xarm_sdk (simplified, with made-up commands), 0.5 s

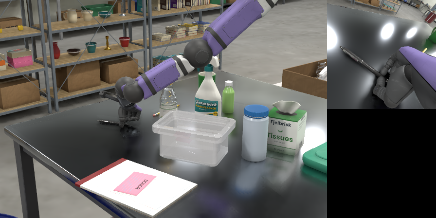R 424 356 -5, 16 12 -98, 58 -82 0, 0, tips 18 37 103, 19 56 104, 6 34 81, -8 30 74, -17 31 65. Base. Camera -1007 1379 705, 71 -61 -34, -66 -76 -1
arm.set_servo_cartesian([424.0, 355.7, -5.1, -179.8, -11.3, 35.1])
arm.set_gripper_position(0)
arm.move_thumb(17.9, 37.2, 103.1)
arm.move_index(19.2, 56.2, 103.6)
arm.move_middle(6.3, 33.8, 81.4)
arm.move_ring(-8.5, 30.1, 73.7)
arm.move_little(-17.3, 30.6, 65.0)
base.move(0.0, 0.0, 0.0)

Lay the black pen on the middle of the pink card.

arm.set_servo_cartesian([429.6, 360.4, 14.3, -179.7, -13.9, 35.1])
arm.move_thumb(17.8, 37.4, 102.8)
arm.move_index(19.4, 53.2, 102.3)
arm.move_middle(6.3, 32.8, 77.4)
arm.move_ring(-8.4, 29.2, 68.6)
arm.move_little(-16.3, 30.7, 62.6)
